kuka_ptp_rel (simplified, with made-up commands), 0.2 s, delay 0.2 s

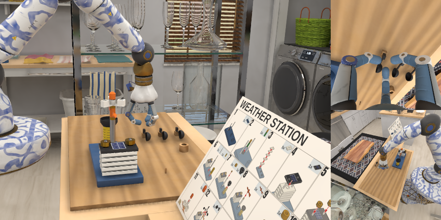R joints 7 36 18 100 -10 41 20, 548 75 941, 6 8 -99, 99 -10 5, 24, tips 0 -20 133, 18 10 133, -17 10 133. Torso joints 580. Base. Camera 281 -1132 1336, 26 93 -27, 96 -26 3

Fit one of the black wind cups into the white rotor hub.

PTP_REL {A1 -0.09, A2 0.35, A3 -0.16, A4 0.37, A5 -0.13, A6 -0.71, A7 0.07}
GRIP(22.8)
SET_thumb({thumb_x 0.0, thumb_y 1.6, thumb_z 0.0})
SET_index({index_x -1.0, index_y -0.2, index_z -0.6})
SET_middle({middle_x 1.6, middle_y -0.5, middle_z -0.1})
